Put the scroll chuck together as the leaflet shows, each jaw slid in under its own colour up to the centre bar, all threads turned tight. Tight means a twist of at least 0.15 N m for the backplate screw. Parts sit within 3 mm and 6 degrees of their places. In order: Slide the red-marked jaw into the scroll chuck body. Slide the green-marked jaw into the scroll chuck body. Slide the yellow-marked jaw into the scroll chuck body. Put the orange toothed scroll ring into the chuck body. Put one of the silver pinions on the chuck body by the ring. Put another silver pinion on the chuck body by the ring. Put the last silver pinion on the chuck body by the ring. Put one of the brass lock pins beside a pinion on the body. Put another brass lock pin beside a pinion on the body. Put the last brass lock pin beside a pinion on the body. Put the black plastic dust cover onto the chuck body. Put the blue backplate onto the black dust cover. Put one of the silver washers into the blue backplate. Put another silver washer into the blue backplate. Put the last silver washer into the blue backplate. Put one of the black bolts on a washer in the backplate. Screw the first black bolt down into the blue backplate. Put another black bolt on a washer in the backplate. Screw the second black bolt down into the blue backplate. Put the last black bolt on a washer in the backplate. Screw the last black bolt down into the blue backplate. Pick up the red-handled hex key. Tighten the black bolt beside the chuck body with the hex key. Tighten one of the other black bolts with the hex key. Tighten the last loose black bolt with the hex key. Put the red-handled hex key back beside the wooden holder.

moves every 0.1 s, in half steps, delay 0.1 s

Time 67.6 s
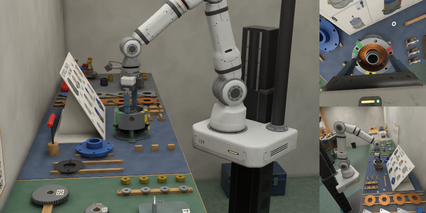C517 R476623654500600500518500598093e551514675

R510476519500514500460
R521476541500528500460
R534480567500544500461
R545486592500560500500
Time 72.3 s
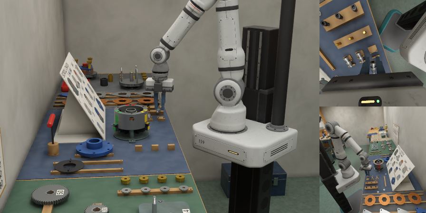C517 R503637697499600501597501476017e565511683

R493460423498572500500
R494472431498562500500
R495482439500548500500
R496488449500534500500
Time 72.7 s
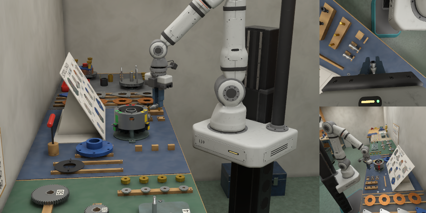C517 R501629681500600500574501433017e572511681

R497494461498520500500
R497498475498512500500
R498498488
hold
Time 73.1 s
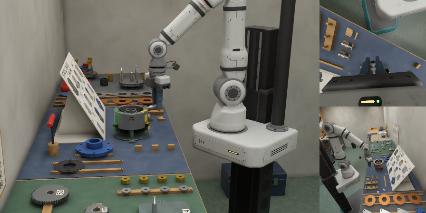C517 R501628673500600500561500420017e572511681

hold
hold
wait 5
R496506498500500502500
R491514493500498502500
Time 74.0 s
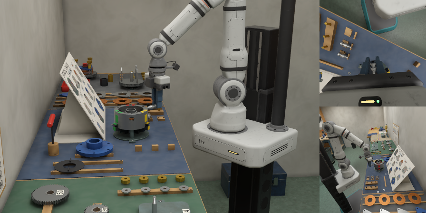C517 R500627672500600500561500420017e572511681

R484512486
R478506483
R478500483
R482500486
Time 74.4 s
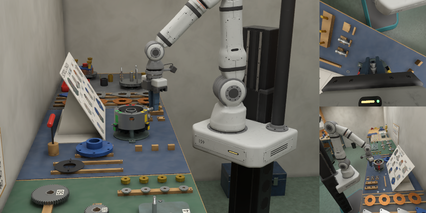C517 R497629670499600500561501421017e568511681

R482500486
R482500486
R484500486
R483498488
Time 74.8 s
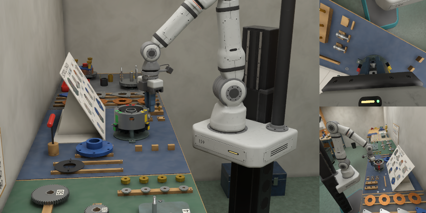C517 R493630667499600500561501421017e564511680

R487498490
R491500493
R495500495
hold
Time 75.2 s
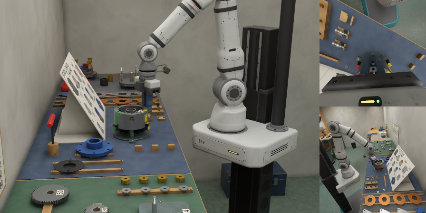C517 R491629665499600500561501421017e561512679

hold
hold
hold
R498500500500500502513
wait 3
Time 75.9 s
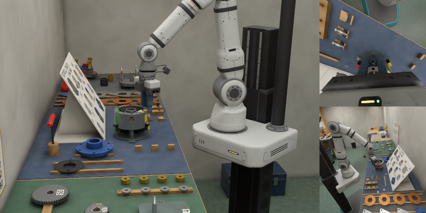C517 R491630665498600500561501421029e561512679

hold
hold
R502492502
R506482503
R507470507500498500506
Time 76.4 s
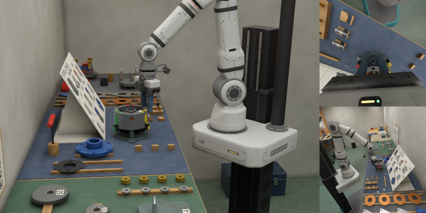C517 R491629665498600500561501421030e562512679

R504460513500494500500
R495460528500482500500
R484468546500466498500
R473486569500448498500
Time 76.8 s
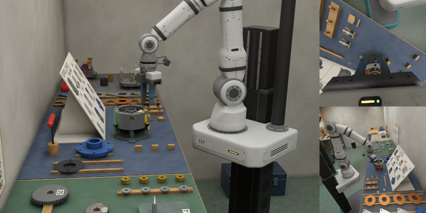C517 R491621669498600500568501427036e568511680

R467504589500434498500
R464524598500426500500
R464540596500424500500
R467550585502430500500
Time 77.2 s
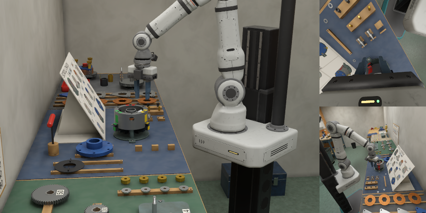C517 R485623687499600499593500464036e562511682

R473552571502440500500
R479548558502452500500
R482542548502464500500
R487532537502476500500
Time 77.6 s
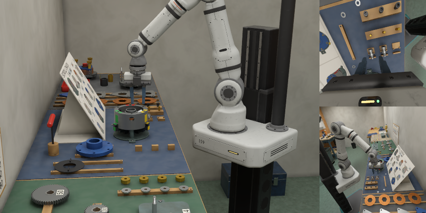C517 R479633700500600499600500503036e549514686

R491522523502486500500
R497512512500492500500
R498504504
hold
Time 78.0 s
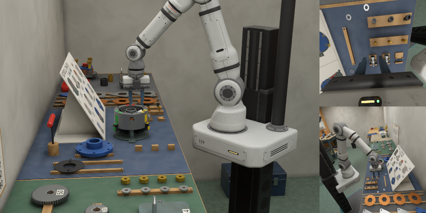C517 R478637705500600499599500513036e544516689

hold
R500500500
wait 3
R500510500500500500494
R500522498
R500538498
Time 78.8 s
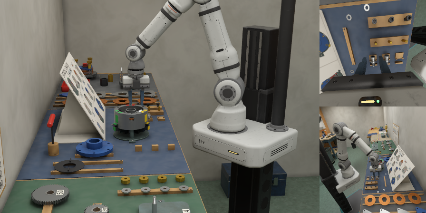C517 R478637705500600500599500513035e543516689

R500544498
R500538500
R500524500
R500512500
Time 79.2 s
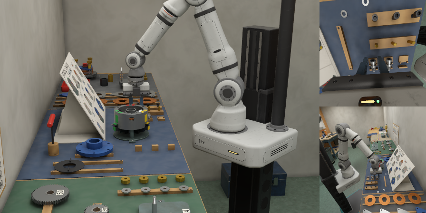C517 R478645705500600500599500513030e537518690

hold
hold
R500500500502500500470
hold
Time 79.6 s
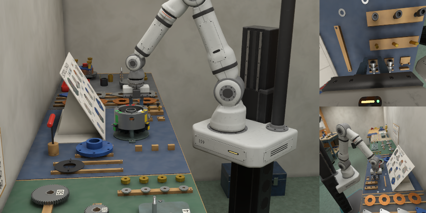C517 R478647705500600500599500513030e536518690

hold
R500498500
hold
hold
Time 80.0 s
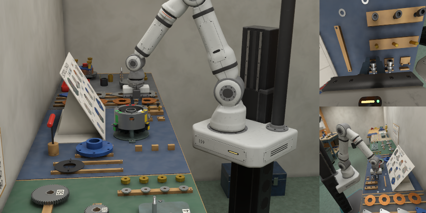C517 R478647705500600500599500513017e536518690

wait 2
R498488500
R494478497500496500500
R479470489500486500500
R462468479498472500500
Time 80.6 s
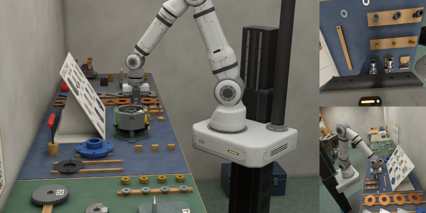C517 R477645704500600501599500513017e538518690

R440464466498458500500
R423462454500446500500
R410458443500436500500
R410458432500432500500
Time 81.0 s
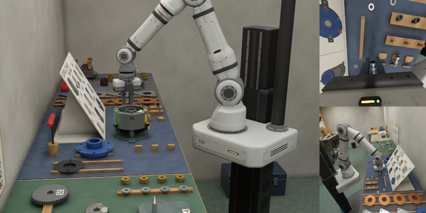C517 R464637697500600501590500544017e533519686

R419462423500432502500
R432468417500436502500
R454476418498444502500
R475484422498452500500
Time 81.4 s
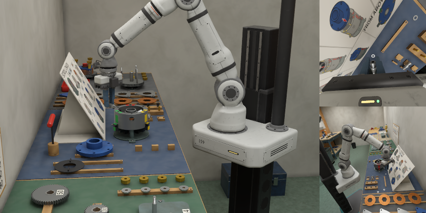C517 R450630684500600501564499577017e528522682

R496490431500464500500
R507494442500476500500
R509496459500488500500
R509498477498494500500
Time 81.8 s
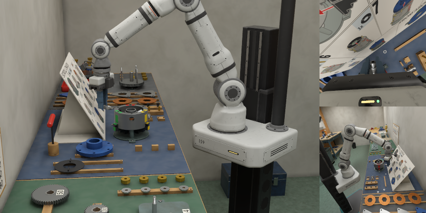C517 R447627668499600501540499592017e527522676

R505500489
hold
R500498500
hold
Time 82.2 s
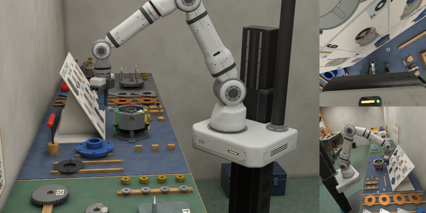C517 R448627666500600500539500592017e527522676

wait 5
R504506499
R511512495500498498500
R519512490
R526506489
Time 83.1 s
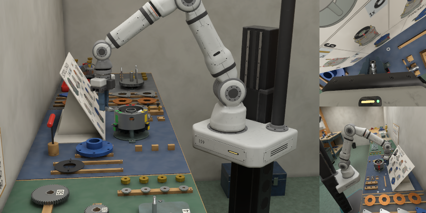C517 R449628666500600500538500592017e527522676

R526500489
R523498491
R521500493
R521500493
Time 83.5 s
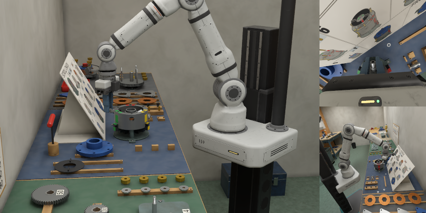C517 R454629663500600500538500593017e530521675

R521498493
R519500492
R515500494
R511500495
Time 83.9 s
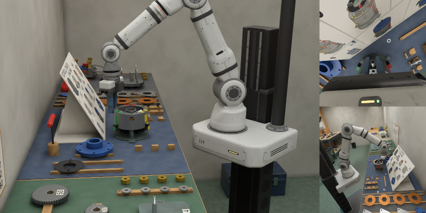C517 R458629662500600500538500593017e534519675

R506498497
hold
hold
hold
